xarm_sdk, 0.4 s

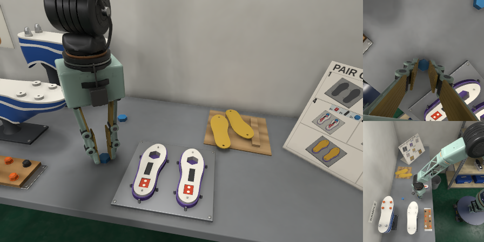R 878 -29 31, 0 0 -100, 61 -79 0, 27. Camera 444 -264 453, 82 7 -56, 13 -99 7
arm.set_servo_cartesian([877.9, -29.0, 31.4, 179.9, 0.0, 37.9])
arm.set_gripper_position(130)

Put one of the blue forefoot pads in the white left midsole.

arm.set_servo_cartesian([878.0, -29.5, 41.3, 179.9, -0.1, 37.9])
arm.set_gripper_position(82)
